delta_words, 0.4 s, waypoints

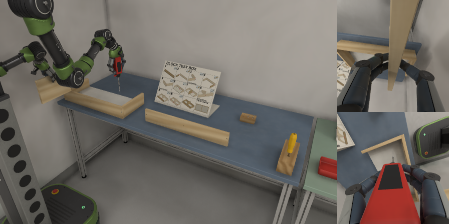R -318 611 1570, -1 100 2, -71 1 -71, 35, tips 0 -27 145, 12 25 146, -12 25 146. L -723 661 1548, 28 92 26, -85 11 52, 8, tips 0 15 144, 12 -10 146, -12 -10 145. Base. Camera 905, 0 50 86, 100 1 0

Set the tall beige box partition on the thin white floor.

R up 1 tipaway 0 close 15t500538482i500466485m500465484 L up 1 tipaway 0 close 8t500466481i500534477m500531479 B493518500
